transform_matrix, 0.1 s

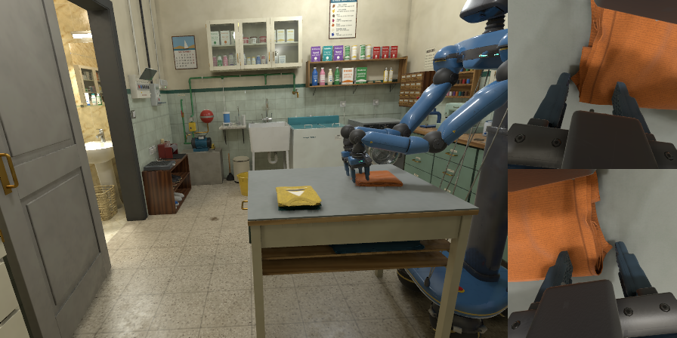R 586 -57 859, -16 14 -98, 99 0 -16, 56. L 587 52 859, -16 -14 -98, -99 0 16, 56. Base. Camera 1032 1379 1298, 7 -96 -27, -100 -6 -5
right matrix: 0.024 0.987 -0.158 0.586 0.991 -0.002 0.137 -0.057 0.135 -0.159 -0.978 0.859; gripper: 0.056
left matrix: 0.021 -0.987 -0.160 0.587 -0.990 0.002 -0.141 0.052 0.140 0.162 -0.977 0.859; gripper: 0.056
base: 0.000 0.000 0.000

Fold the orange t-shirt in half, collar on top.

right matrix: 0.023 0.988 -0.156 0.586 0.991 -0.002 0.137 -0.057 0.135 -0.158 -0.978 0.849
left matrix: 0.019 -0.987 -0.159 0.587 -0.990 0.003 -0.141 0.052 0.140 0.160 -0.977 0.849
